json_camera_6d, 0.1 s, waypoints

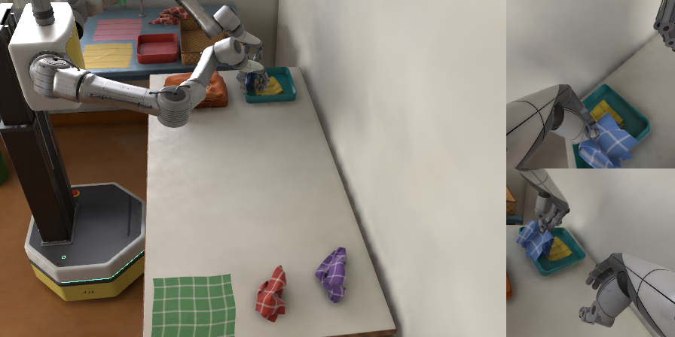R -6 -311 1997, -2 74 67, 85 -35 41, 43, tips 14 21 134, 25 80 135, 6 80 135, -11 81 132. L -4 -441 2190, -2 74 67, -100 0 -3, 0, tips 17 -41 135, 18 -55 136, 6 -51 135, -11 -51 132. Base. Camera 1288, 2 -74 -68
{"right": {"position": [-0.006, -0.311, 1.997], "rotation": [-0.532, -0.576, 0.620, 0.846, -0.346, 0.405], "gripper": 0.043, "thumb": [0.014, 0.021, 0.134], "index": [0.025, 0.080, 0.135], "middle": [0.006, 0.080, 0.135], "ring": [-0.011, 0.081, 0.132]}, "left": {"position": [-0.004, -0.441, 2.190], "rotation": [0.020, 0.674, -0.738, -1.000, 0.000, -0.027], "gripper": 0.000, "thumb": [0.017, -0.041, 0.135], "index": [0.018, -0.055, 0.136], "middle": [0.006, -0.051, 0.135], "ring": [-0.011, -0.051, 0.132]}, "base": [0.000, 0.000, 0.000]}

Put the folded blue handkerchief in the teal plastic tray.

{"right": {"position": [-0.006, -0.311, 1.997], "rotation": [-0.533, -0.576, 0.620, 0.846, -0.346, 0.405], "gripper": 0.044, "thumb": [0.014, 0.021, 0.134], "index": [0.025, 0.080, 0.135], "middle": [0.006, 0.081, 0.135], "ring": [-0.011, 0.081, 0.132]}, "left": {"position": [0.017, -0.430, 2.200], "rotation": [0.015, 0.678, -0.735, -0.999, 0.049, 0.025], "gripper": 0.000, "thumb": [0.020, -0.068, 0.125], "index": [0.021, -0.038, 0.129], "middle": [0.006, -0.045, 0.132], "ring": [-0.011, -0.052, 0.131]}, "base": [0.000, 0.001, -0.001]}
